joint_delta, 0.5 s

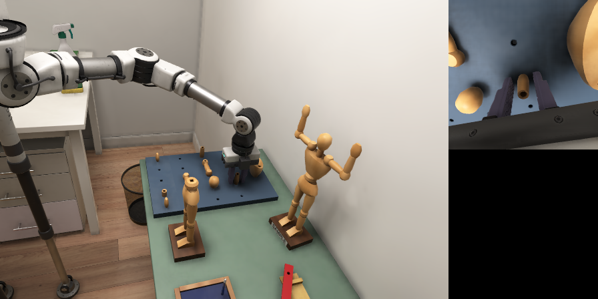R joints -47 84 101 82 95 78 45, 814 62 797, 0 0 -100, 99 16 0, 31. Torso joints 666. Base. Camera 600 -674 1457, 17 80 -58, 99 -13 11

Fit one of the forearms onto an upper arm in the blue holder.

R500498502500503496499469
